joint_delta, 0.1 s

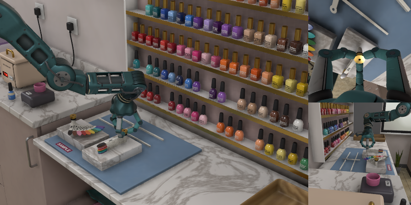R joints 34 28 55 36 -100 67, 463 -180 878, -1 -1 -100, -15 -99 1, 19, tips 0 -18 135, 16 9 135, -15 9 135. Torso joints 825. Base. Camera -672 -1148 1709, 73 53 -43, 59 -81 -1

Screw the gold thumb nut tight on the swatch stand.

R511417639538645767485t500514490i483490487m517490486 B500500500
